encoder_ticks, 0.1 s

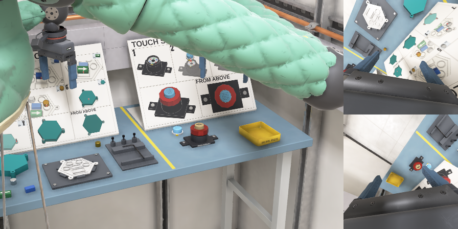R joints 42 53 -48 104 64 -96 39, 738 -375 259, 0 0 -100, 0 100 0, 110. L joints 44 36 -61 112 56 -100 43, 663 103 219, 0 0 -100, 34 94 0, 110. Torso joints 945. Base. Camera -679 -692 798, 86 29 -41, 31 -95 -1
2523,2655,1504,3231,2777,954,2490,110,2554,2456,1349,3319,2681,905,2542,110,945,0,0,2048

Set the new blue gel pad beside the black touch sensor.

2523,2654,1504,3230,2777,955,2489,110,2557,2446,1347,3309,2679,903,2544,70,945,0,0,2048
